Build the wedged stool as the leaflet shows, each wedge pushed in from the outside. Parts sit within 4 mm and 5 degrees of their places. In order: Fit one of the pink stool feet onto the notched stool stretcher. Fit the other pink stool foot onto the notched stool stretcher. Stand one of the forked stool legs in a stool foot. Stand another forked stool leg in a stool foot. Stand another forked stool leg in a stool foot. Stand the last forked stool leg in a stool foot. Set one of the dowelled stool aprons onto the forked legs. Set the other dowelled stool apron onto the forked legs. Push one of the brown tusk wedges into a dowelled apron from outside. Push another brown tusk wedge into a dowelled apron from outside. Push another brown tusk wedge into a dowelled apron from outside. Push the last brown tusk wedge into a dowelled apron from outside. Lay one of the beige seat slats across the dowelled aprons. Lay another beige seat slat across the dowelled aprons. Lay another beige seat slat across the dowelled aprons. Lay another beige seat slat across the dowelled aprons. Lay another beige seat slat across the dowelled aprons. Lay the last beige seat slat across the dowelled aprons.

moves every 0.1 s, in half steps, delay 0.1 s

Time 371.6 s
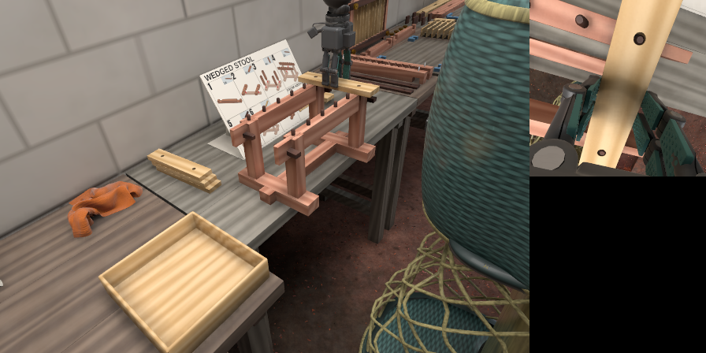C536 R546598505500600500567500574052e633460520

hold
hold
hold
hold
R498492499
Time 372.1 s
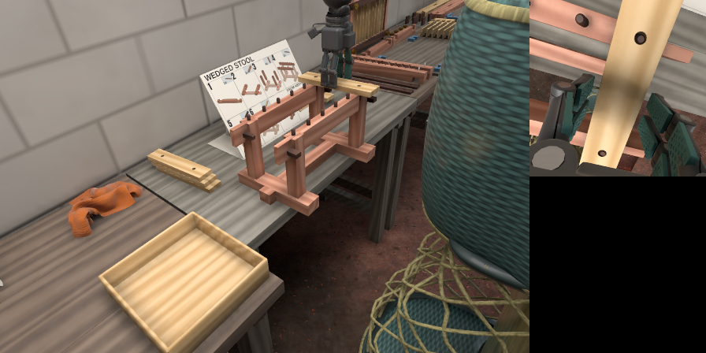C536 R546598505500600500567500574066e633460520

R499482502
R503472513
R505464530
R508464558
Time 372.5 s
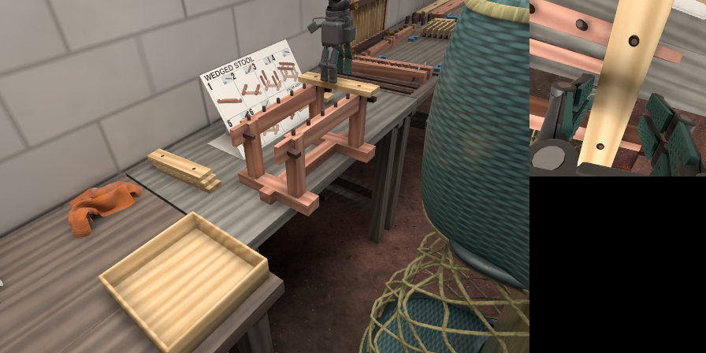C536 R546592508500600500567500574066e639460520

R511470584500500500510e555522533
R512476604e555532541
R511480618e547534541
R503486623e531534539
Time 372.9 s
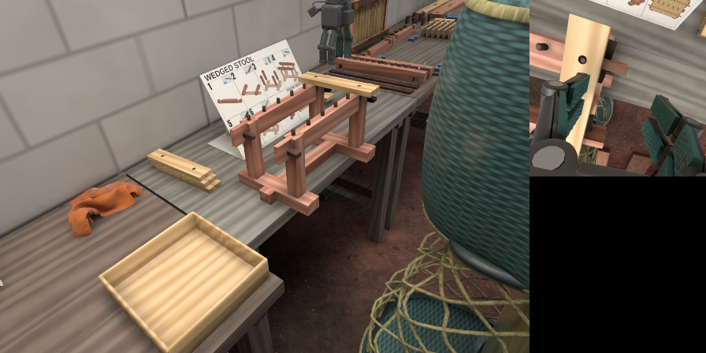C536 R549587530500600499567501574076e650466529

R497492623e517534539
R491498622e502532540
R486502616e490532537
R482506615e480534536
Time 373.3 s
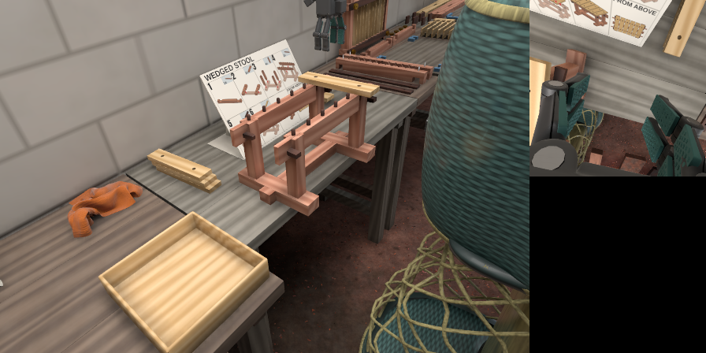C536 R547586556500600499567501574076e652474538

R476510616e472536538
R471512619e463536540
R469516620e456540540
R467520620e451544539
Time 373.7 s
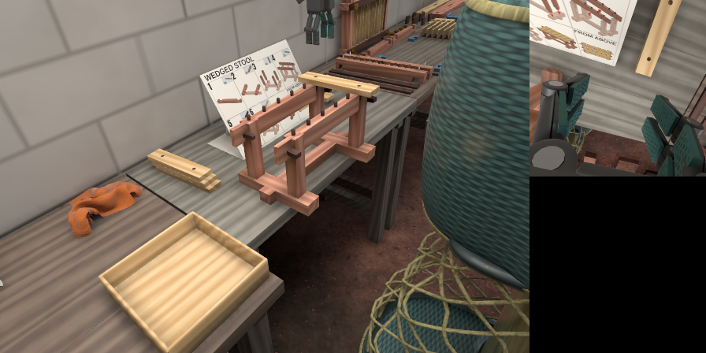C536 R540589585500600499567501574076e645483547

R466528613e447546536
R471544594e447548536
R475564572e452548533
R483590549e457550532
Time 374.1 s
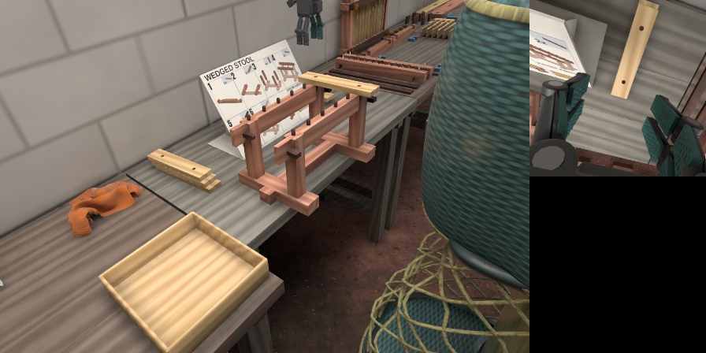C536 R535598603500600499567501574076e634493555

R488610530e461552531
R491622520e461556531
R491628518e459560531
R492620516e460560527
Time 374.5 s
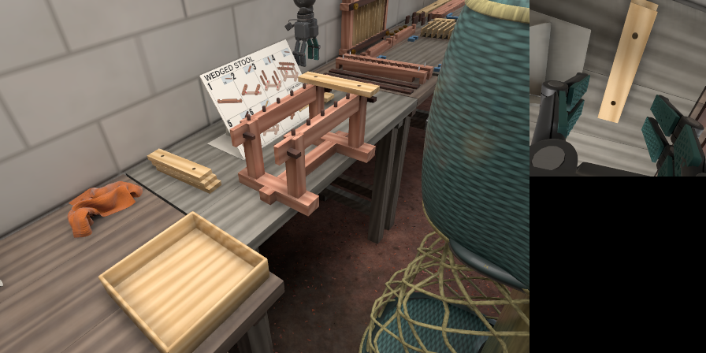C536 R533627610501600499567500574076e625506562

R492606514e465556522
R494576509e475542516
R495546503
R498518499
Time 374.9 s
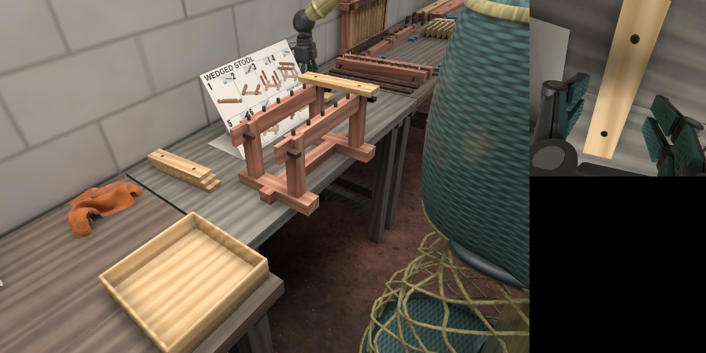C536 R532641612500600499567500574076e619515565

R498504499
hold
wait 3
R499498498
R499498498
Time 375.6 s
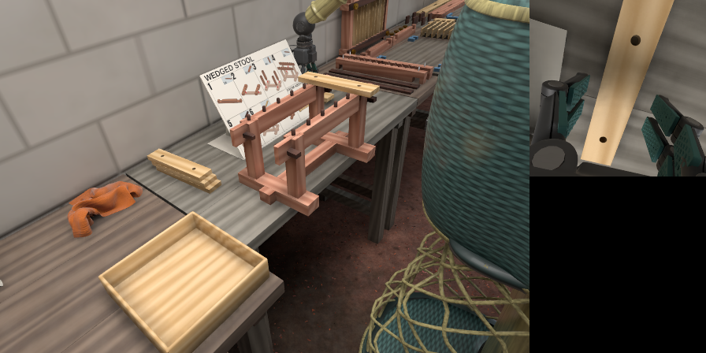C536 R532641612500600500567500574076e619516565

R499498498
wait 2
R501508498
R501518498
R501530498
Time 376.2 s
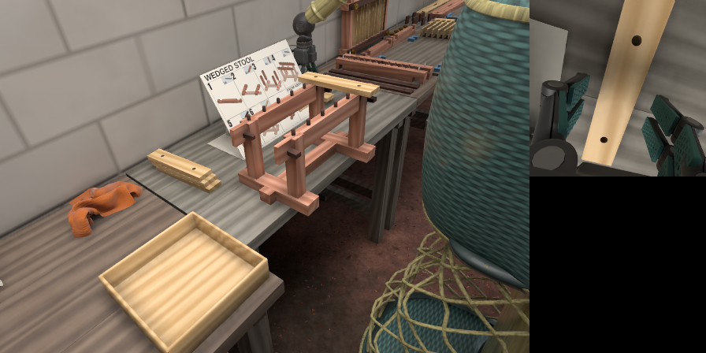C536 R532642612500600500567500574076e618516566

R501534498
R501528498
R499516498
hold
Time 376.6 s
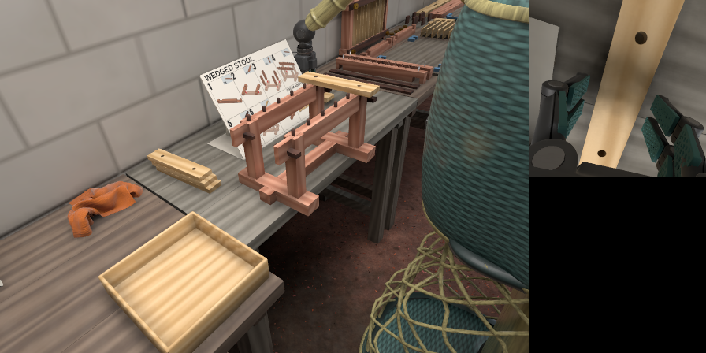C536 R532649612500600500567500574076e616519566

hold
R500498500500500500460
R500500500500500500460
R501500498500500500460
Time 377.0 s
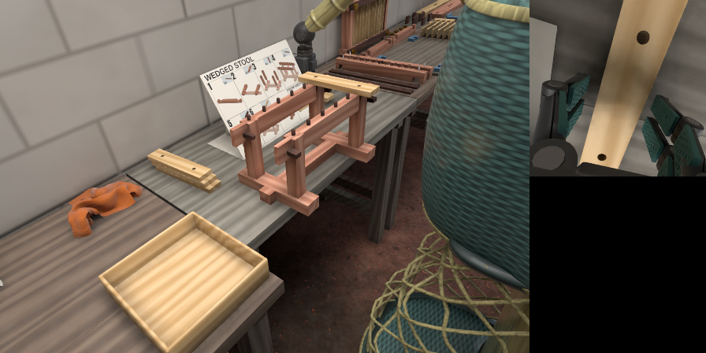C536 R532649612500600500567500574062e616520566

R501498498500500500460
R501498498500500500490
R500498500500500500490
R498498499500500500490
hold
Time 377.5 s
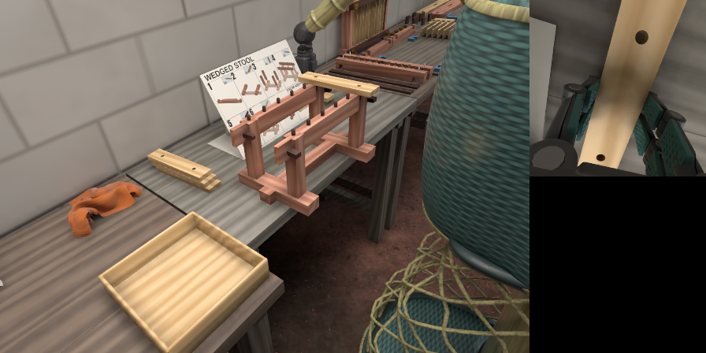C536 R532650612500600500567500574051e616520566

hold
R501498498
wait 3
R501492498
R499480498
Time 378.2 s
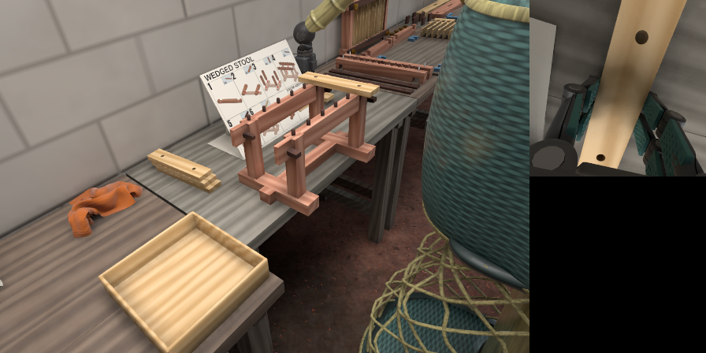C536 R532649612500600499567500574051e616519566

R499460496e514482495
R498436491e521470491
R497408487e527452482
R497386481e531442477
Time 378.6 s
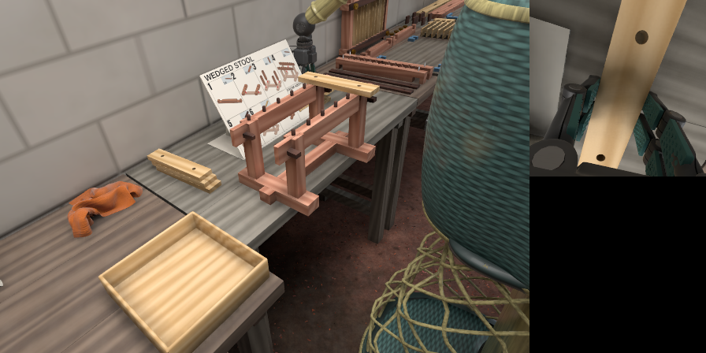C536 R532633610500600500567501574051e621512564

R497376479e532438473
R498374477e530438471
R498376475e531442469
R496376474e529446468
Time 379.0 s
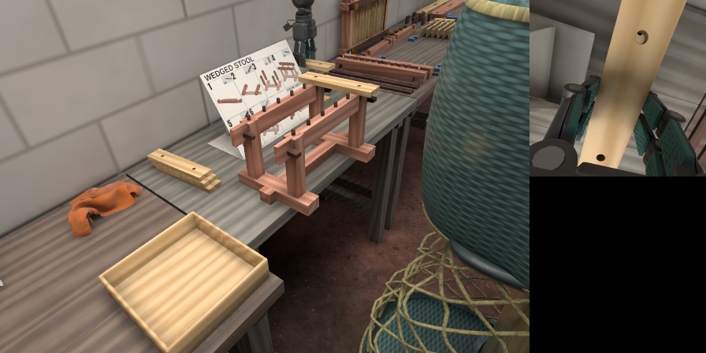C536 R531610605499600500567501574051e628499558

R497378472e525448467
R496382466e523448467
R495396449e522450464
R493414430e520452464
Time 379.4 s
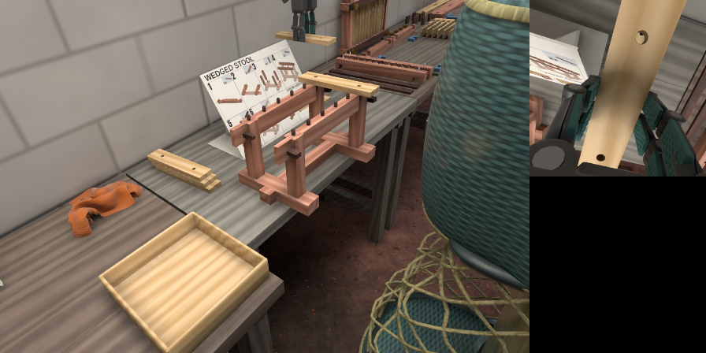C536 R531585597499600500567501574051e634487550

R492442411e516454463
R492466395e512456462
R492482386e508460463
R491486382e506462462
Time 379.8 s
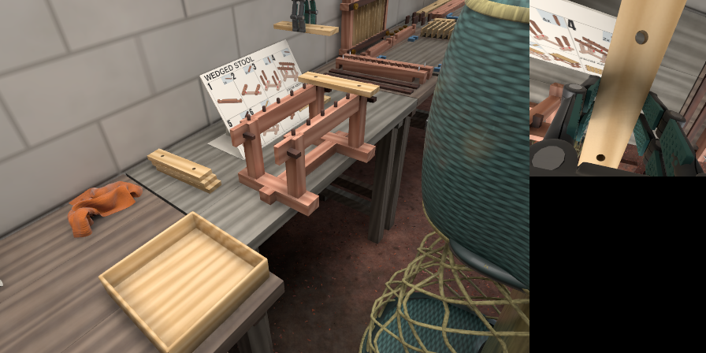C536 R530576576500600500567500574051e637477542

R492492380e501464463
R492498380e497466464
R492504378e491468463
R491510376e483468461
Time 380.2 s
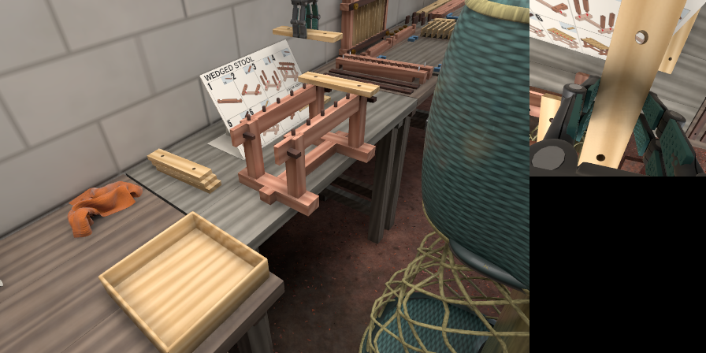C536 R529576550500600500567500574051e637469533

R490514378e479470463
R492518380e472472464
R492522380e469474461
R492522380e464476457
